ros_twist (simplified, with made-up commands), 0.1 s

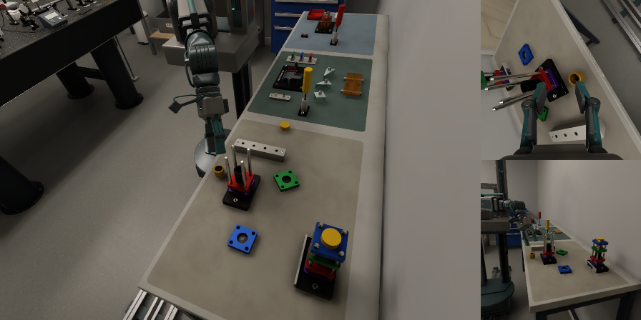R 614 352 98, 55 28 -79, -42 -72 -55, 47. Camera 1009 624 572, -59 -30 -75, -37 93 -8

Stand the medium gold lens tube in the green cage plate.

twist: {linear: {x: 0.000, y: -0.001, z: -0.055}, angular: {x: -1.10, y: -0.65, z: 1.18}}
gripper: {position: 0.047}
